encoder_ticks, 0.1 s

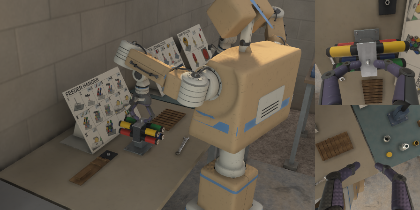R joints 130 57 -121 128 -75 -1 -104, 388 -367 243, 34 -6 -94, -17 -99 0, 34, tips 0 -26 146, 0 25 146. L joints 102 7 -114 85 -68 13 2, 413 121 128, 0 0 -100, 97 23 0, 25, tips 0 21 130, 0 -21 131. Torso joints 589. Base. Camera -615 1138 894, 61 -67 -43, -72 -69 4
3529,2699,671,3499,1190,2033,870,34,0,-26,146,0,25,146,3206,2125,746,3012,1275,2196,2065,25,0,21,130,0,-21,131,589,0,0,2048

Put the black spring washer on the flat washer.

3529,2698,671,3499,1190,2033,871,34,0,-25,146,0,25,146,3235,2160,755,3040,1259,2212,2054,25,0,21,130,0,-21,131,589,0,0,2048
